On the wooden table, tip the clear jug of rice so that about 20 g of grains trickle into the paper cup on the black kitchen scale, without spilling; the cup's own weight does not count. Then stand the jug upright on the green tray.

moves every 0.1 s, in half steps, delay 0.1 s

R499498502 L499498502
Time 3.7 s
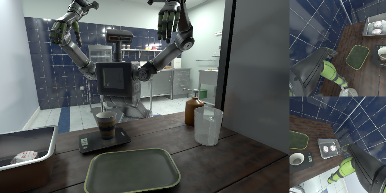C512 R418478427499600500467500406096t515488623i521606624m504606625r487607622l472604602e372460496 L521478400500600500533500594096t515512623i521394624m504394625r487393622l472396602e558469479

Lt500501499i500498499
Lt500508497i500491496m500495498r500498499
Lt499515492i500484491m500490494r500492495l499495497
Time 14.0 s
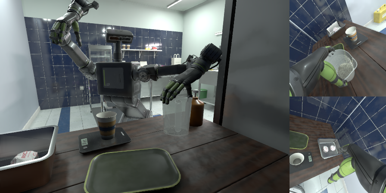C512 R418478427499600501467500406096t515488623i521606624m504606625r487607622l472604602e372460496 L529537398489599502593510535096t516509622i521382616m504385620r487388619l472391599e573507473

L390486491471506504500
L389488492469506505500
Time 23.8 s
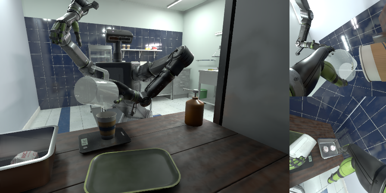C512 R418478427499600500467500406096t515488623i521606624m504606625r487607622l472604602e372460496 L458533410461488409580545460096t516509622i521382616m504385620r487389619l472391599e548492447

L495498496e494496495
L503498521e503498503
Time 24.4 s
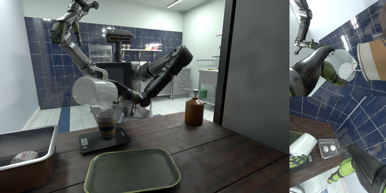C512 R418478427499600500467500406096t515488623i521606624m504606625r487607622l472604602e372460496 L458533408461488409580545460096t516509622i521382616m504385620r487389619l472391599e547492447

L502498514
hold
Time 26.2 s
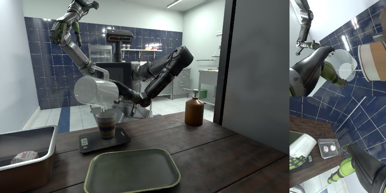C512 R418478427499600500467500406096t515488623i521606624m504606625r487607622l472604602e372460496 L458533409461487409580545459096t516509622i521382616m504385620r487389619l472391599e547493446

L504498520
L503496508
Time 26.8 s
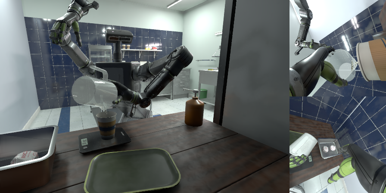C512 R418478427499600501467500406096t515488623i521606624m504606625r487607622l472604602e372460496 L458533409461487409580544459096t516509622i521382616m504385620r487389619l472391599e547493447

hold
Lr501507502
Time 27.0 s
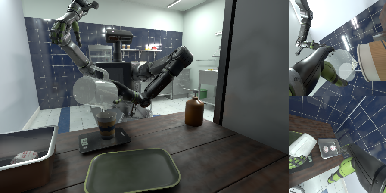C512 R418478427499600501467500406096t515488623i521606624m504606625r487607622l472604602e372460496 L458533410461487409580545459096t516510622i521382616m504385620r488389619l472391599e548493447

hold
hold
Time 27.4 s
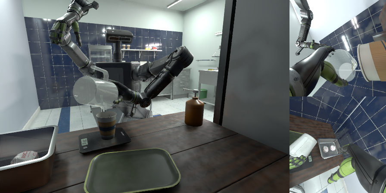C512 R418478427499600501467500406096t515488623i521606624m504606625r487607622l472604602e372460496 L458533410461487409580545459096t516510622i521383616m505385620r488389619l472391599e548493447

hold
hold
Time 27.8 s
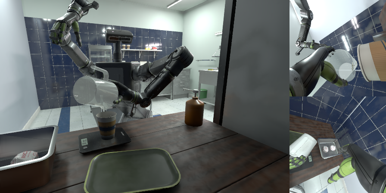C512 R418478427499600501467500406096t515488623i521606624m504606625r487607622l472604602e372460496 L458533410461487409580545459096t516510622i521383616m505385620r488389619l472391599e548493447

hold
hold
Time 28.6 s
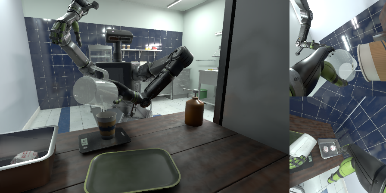C512 R418478427499600501467500406096t515488623i521606624m504606625r487607622l472604602e372460496 L458533410461487409580545459096t516510622i521383616m505385620r488389619l472391599e548493447

L502496510e497496501
L504496515
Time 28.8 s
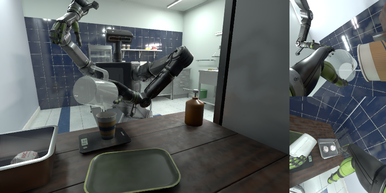C512 R418478427499600501467500406096t515488623i521606624m504606625r487607622l472604602e372460496 L458534410461487409580545459096t516510622i521383616m505385620r488389619l472391599e548493447

L496496498
L491498481
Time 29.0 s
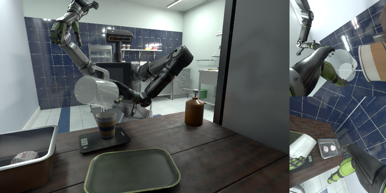C512 R418478427499600500467500406096t515488623i521606624m504606625r487607622l472604602e372460496 L458533411461487409580545459096t516510622i521383616m505385620r488389619l472391599e547492447

L497498497
L504498520
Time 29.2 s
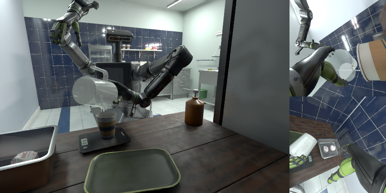C512 R418478427499600500467500406096t515488623i521606624m504606625r487607622l472604602e372460496 L458533409461487409580544459096t516510622i521383616m505385620r488389619l472391599e547492446

L501496507
L492494483
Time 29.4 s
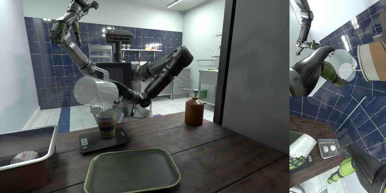C512 R418478427499600500467500406096t515488623i521606624m504606625r487607622l472604602e372460496 L458533410461487409580545459096t516510622i521383616m505385620r488389619l472391599e548493447

L494496489
L500498509
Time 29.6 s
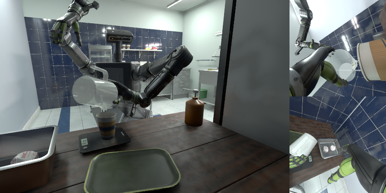C512 R418478427499600500467500406096t515488623i521606624m504606625r487607622l472604602e372460496 L458533408461487409580544459096t516510622i521383616m505385620r488389619l472391599e547493446

L502498514
hold
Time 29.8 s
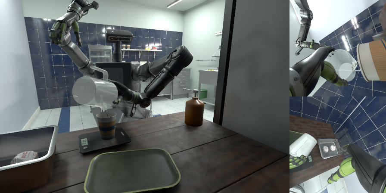C512 R418478427499600501467500406096t515488623i521606624m504606625r487607622l472604602e372460496 L458533410461487409580545459096t516510622i521383616m505385620r488389619l472391599e547493447

hold
hold
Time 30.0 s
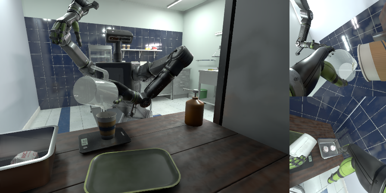C512 R418478427499600500467500406096t515488623i521606624m504606625r487607622l472604602e372460496 L458533410461487409580545459096t516510622i521383616m505385620r488389619l472391599e548493447

hold
hold
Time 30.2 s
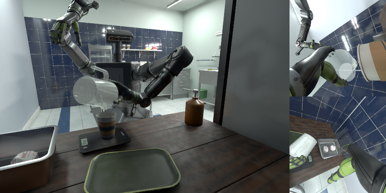C512 R418478427499600501467500406096t515488623i521606624m504606625r487607622l472604602e372460496 L458533410461487409580545459096t516510622i521383616m505385620r488389619l472391599e547493447

hold
hold
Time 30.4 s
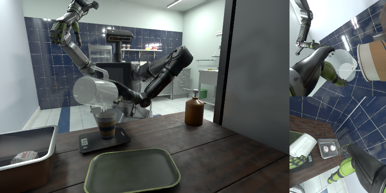C512 R418478427499600501467500406096t515488623i521606624m504606625r487607622l472604602e372460496 L458533410461487409580545459096t516510622i521383616m505385620r488389619l472391599e547493447

hold
hold
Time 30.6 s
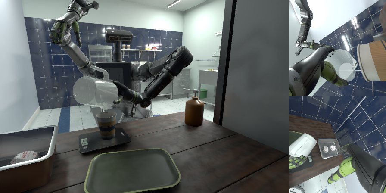C512 R418478427499600501467500406096t515488623i521606624m504606625r487607622l472604602e372460496 L458533410461487409580545459096t516510622i521383616m505385620r488389619l472391599e547493447

hold
hold
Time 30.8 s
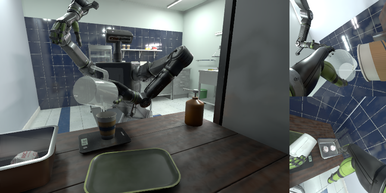C512 R418478427499600501467500406096t515488623i521606624m504606625r487607622l472604602e372460496 L458533410461487409580545459096t516510622i521383616m505385620r488389619l472391599e547493447

hold
hold
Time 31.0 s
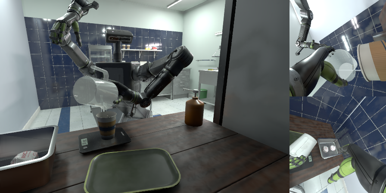C512 R418478427499600501467500406096t515488623i521606624m504606625r487607622l472604602e372460496 L458533410461487409580545459096t516510622i521383616m505385620r488389619l472391599e547493447

Lt497466501i499523507r502507503
hold
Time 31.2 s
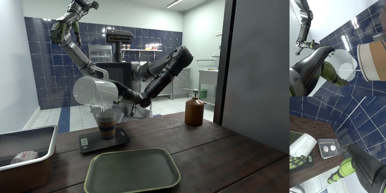C512 R418478427499600501467500406096t515488623i521606624m504606625r487607622l472604602e372460496 L458533410461487409580545459096t516510622i521383616m505385620r488389619l472391599e547493447

Lm499520503r502505502
Lr502502500
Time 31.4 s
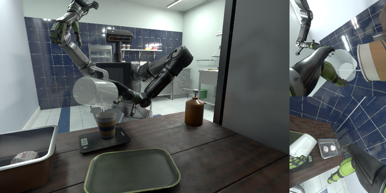C512 R418478427499600501467500406096t515488623i521606624m504606625r487607622l472604602e372460496 L458533410461487409580545459096t516510622i521382616m505385620r488389619l472391599e547493447

hold
hold
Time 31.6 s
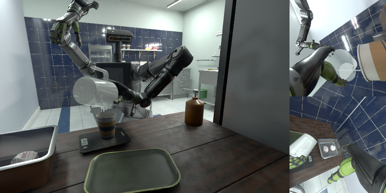C512 R418478427499600501467500406096t515488623i521606624m504606625r487607622l472604602e372460496 L458533410461487409580545459096t516510622i521382616m504385620r488389619l472391599e547493447

L499496502503500499500i500523507r501507502
L498494499506500496500
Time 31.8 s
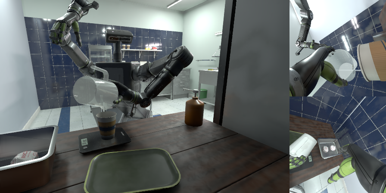C512 R418478427499600501467500406096t515488623i521606624m504606625r487607622l472604602e372460496 L458533410461488409580545460096t516510622i521382616m504385620r488389619l472391599e548492447

L496492494513500495500
L494490489521500492500
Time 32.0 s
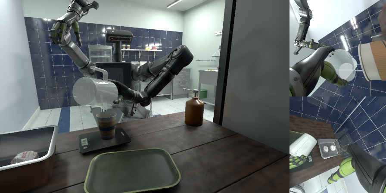C512 R418478427499600501467500406096t515488623i521606624m504606625r487607622l472604602e372460496 L458533409461493408581545462096t516510622i522382616m504385620r488389619l472391599e548490448

L494488484528500491500e502454525
L494486480532498488500
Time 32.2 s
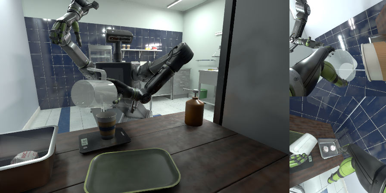C512 R418478427499600501467500406096t515488623i521606624m504606625r487607622l472604602e372460496 L457533407461501408582545465096t516510622i522382616m504385620r488389619l472391599e549489450

L493486477534498489500
L494486475536498490500
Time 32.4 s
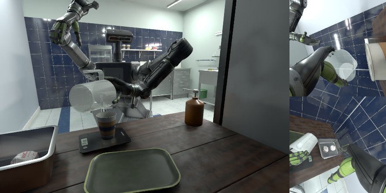C512 R418478427499600501467500406096t515488623i521606624m504606625r487607622l472604602e372460496 L457532404462518409585546473096t516510622i522382616m504385620r488389619l472391599e548480454

L497486472536498490500
L498484471536498488500
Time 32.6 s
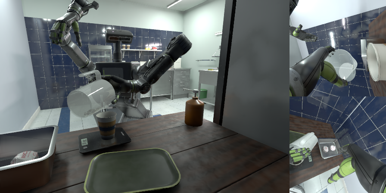C512 R418478427499600501467500406096t515488623i521606624m504606625r487607622l472604602e372460496 L456532402463528411586546479096t516510622i522382616m504385620r488389619l472391599e548477456

L498486471534498489500
L499486469534496489500
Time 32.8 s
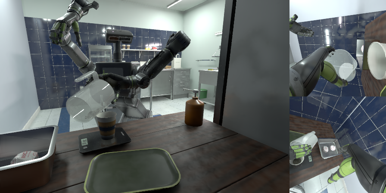C512 R418478427499600501467500406096t515488623i521606624m504606625r487607622l472604602e372460496 L457531397466544417589544487096t516510622i522382616m504385620r488389619l472391599e546471460

L502488468536496490500
L503488466536496490500
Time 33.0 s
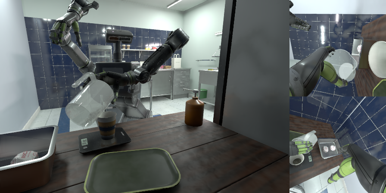C512 R418478427499600501467500406096t515488623i521606624m504606625r487607622l472604602e372460496 L457530394470557423591541494096t516510622i522382616m504385620r488389619l472391599e545469462

L505492465535494492500
L507494466535494492500
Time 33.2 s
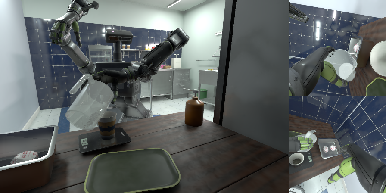C512 R418478427499600500467500406096t515488623i521606624m504606625r487607622l472604602e372460496 L458530390473568431592538502096t516510622i522382616m504385620r488389619l472391599e546470461

L513494467535494492500
L518496466535492492500
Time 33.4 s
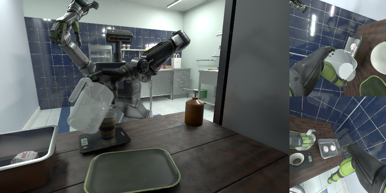C512 R418478427499600500467500406096t515488623i521606624m504606625r487607622l472604602e372460496 L459530386477577440594534509096t516510622i522382616m504385620r488389619l472391599e548475459

L521498468536490493500
L521500470534490494500e489518475
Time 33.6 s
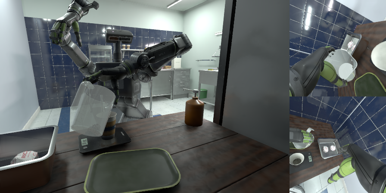C512 R418478427499600500467500406096t515488623i521606624m504606625r487607622l472604602e372460496 L462531383482585451594529517096t516510622i522382616m504385620r488389619l472391599e548478456

L525504470533488495500e483508479
L528506469532484497500
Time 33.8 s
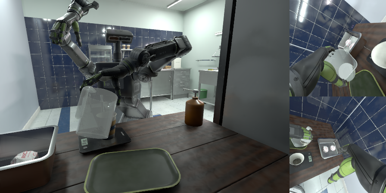C512 R418478427499600500467500406096t515488623i521606624m504606625r487607622l472604602e372460496 L464532381485590459594526522096t516510622i522382616m504385620r488389619l472391599e548479455

L530508468529480498500
L531508466527476499500e483508479
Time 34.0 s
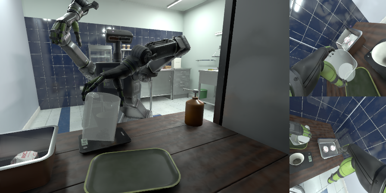C512 R418478427499600500467500406096t515488623i521606624m504606625r487607622l472604602e372460496 L467533377488595470592522532096t516510622i522382616m504385620r488389619l472391599e545479452

L533510467525474498500e484508482
L533508467522470499500e483504485
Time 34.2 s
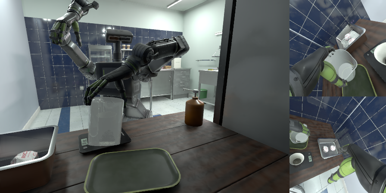C512 R418478427499600500467500406096t515488623i521606624m504606625r487607622l472604602e372460496 L471535374491597479589517542096t516510622i522382616m504385620r488389619l472391599e543480450

L531506470522470501500e486506487
L531502475519470502500e490506489
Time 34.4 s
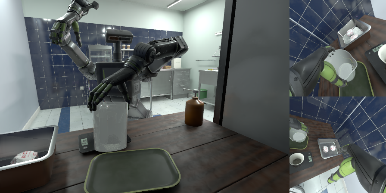C512 R418478427499600501467500406096t515488623i521606624m504606625r487607622l472604602e372460496 L475536369493599488582512556096t516510622i522382616m504385620r488389619l472391599e541481448

L532502478518468504500
L533500480519468507500
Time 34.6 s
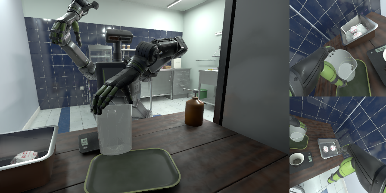C512 R418478427499600501467500406096t515488623i521606624m504606625r487607622l472604602e372460496 L479537367493600495575509566096t516510622i522382616m504385620r488389619l472391599e540481447

L532500484519470507500e497510492
L535502487519470507500t498466501i499523507e501512494
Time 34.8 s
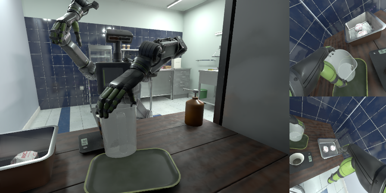C512 R418478427499600500467500406096t515488623i521606624m504606625r487607622l472604602e372460496 L482537365491600500569507572096t516510622i522382616m504385620r488389619l472391599e540481447

L535508492518470508500e504510495
L534512494517472510500
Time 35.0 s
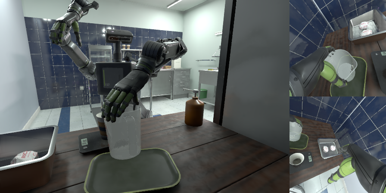C512 R418478427499600501467500406096t515488623i521606624m504606625r487607622l472604602e372460496 L485538364488599506560502580096t516510622i521382616m504385620r488389619l472391599e540483446

L529524496515476509500
L523538498513480506500
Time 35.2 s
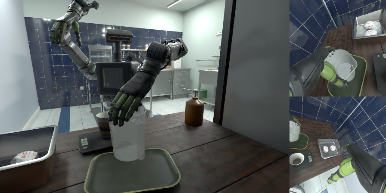C512 R418478427499600500467500406096t515488623i521606624m504606625r487607622l472604602e372460496 L489540363483598511551499586096t516510622i521382616m504385620r488389619l472391599e541484446

L513538500507488503500
L505528503
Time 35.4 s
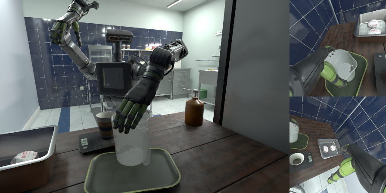C512 R418478427499600501467500406096t515488623i521606624m504606625r487607622l472604602e372460496 L491546363480597514545496589096t516510622i521382616m504385620r488389619l472391599e541486445

L501514503500498500500
hold
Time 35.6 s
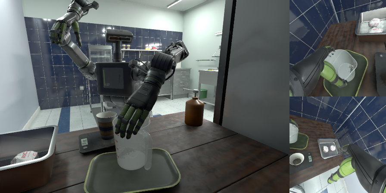C512 R418478427499600501467500406096t515488623i521606624m504606625r487607622l472604602e372460496 L491548363480597515545496589096t516510622i521382616m504385620r488389619l472391599e542487445

hold
L498496504
